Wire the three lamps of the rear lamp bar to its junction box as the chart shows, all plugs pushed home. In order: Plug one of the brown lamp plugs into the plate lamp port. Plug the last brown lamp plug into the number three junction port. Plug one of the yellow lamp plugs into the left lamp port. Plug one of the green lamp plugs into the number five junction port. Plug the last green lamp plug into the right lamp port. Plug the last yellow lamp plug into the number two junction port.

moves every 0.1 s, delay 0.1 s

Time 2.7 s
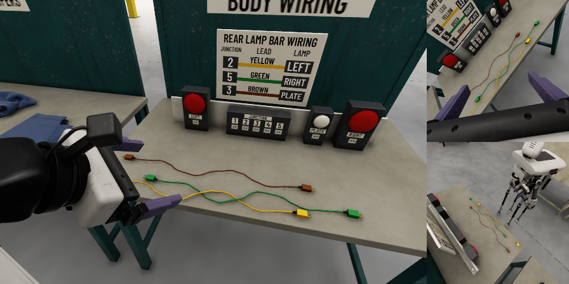C539 R477562308547561564563528428110e428614260

hold
B504498502
B515492506
B530485512
B543479517
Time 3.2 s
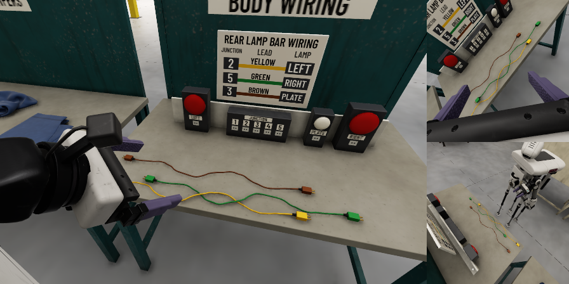C538 R477562308547561564563528428110e429614261

B550476520
B551475520
B547477519
B538481515
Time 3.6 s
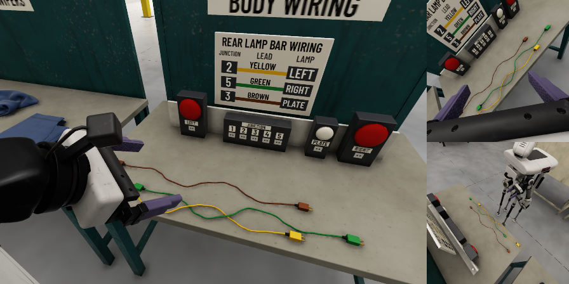C539 R477563308547561564563528428110e426614259

B524488510
B510495504
hold
hold
